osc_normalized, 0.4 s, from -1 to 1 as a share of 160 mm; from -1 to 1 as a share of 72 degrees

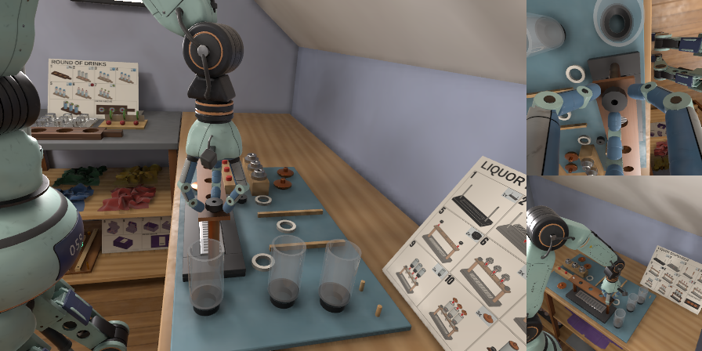R 362 -136 171, 0 0 -100, -78 63 0, 38, tips 0 -27 146, 23 14 146, -23 14 147. Base. Camera 328 -634 449, 21 89 -41, 98 -20 7

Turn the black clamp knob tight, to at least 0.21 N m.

[0.002, 0.000, 0.000, 0.000, 0.000, -0.044, 0.60, 0.000, 0.032, 0.006, -0.020, -0.013, 0.007, 0.032, -0.019, 0.000, 0.000, 0.000, 0.000]
